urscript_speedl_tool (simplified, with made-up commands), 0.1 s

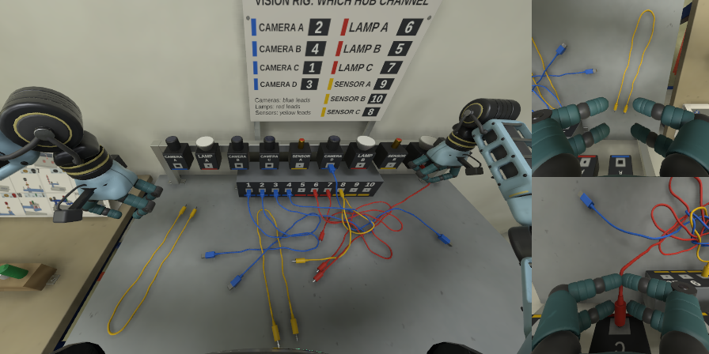R 510 420 385, -1 100 0, -100 -1 0, 0, tips 19 -5 111, 19 8 112, -19 15 109, -19 -15 109. L -287 339 212, 0 100 -1, -100 0 0, 25, tips 19 21 109, 19 -21 109, -19 -21 109, -19 21 109. Base. Head 0 47. Camera 575, 0 73 68, 100 0 0

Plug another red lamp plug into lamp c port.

right: speedl(in_tool([0.000, 0.000, 0.000, 0.00, 0.00, 0.00]), a=5)
right: rq_move(255)
right: set_thumb([0.000, -0.001, -0.025])
right: set_index([0.000, 0.001, -0.022])
right: set_middle([0.000, -0.045, -0.022])
right: set_ring([0.000, 0.050, -0.029])
left: speedl(in_tool([0.000, 0.000, 0.000, 0.00, 0.00, 0.00]), a=5)
left: rq_move(196)
left: set_thumb([0.000, 0.000, 0.000])
left: set_index([0.000, 0.000, 0.000])
left: set_middle([0.000, 0.000, 0.000])
left: set_ring([0.000, 0.000, 0.000])
set_base([0.000, 0.000, 0.00])
set_head([0.00, 0.00])
